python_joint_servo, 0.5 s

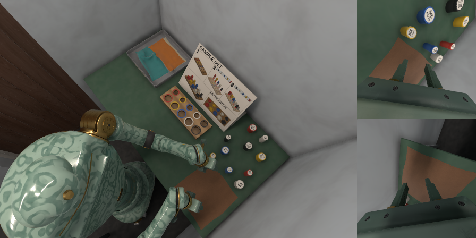R joints 54 -3 -61 87 60 -129 26, 508 40 118, 46 -7 -89, -88 13 -46, 45. L joints 29 9 -8 108 55 -125 138, 542 229 120, 46 -4 -89, 88 -12 46, 45. Torso joints 345. Base. Camera 424 75 1164, -9 33 -94, 97 24 -1
right.servo_j([0.935, -0.059, -1.073, 1.519, 1.054, -2.255, 0.458])
right.gripper.move(0.045)
left.servo_j([0.502, 0.156, -0.134, 1.881, 0.955, -2.186, 2.400])
left.gripper.move(0.045)
torso.move(0.345)
base.move(0.000, 0.000, 0.000)

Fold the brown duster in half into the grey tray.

right.servo_j([0.934, -0.059, -1.073, 1.520, 1.054, -2.257, 0.459])
base.move(0.000, -0.005, -0.017)
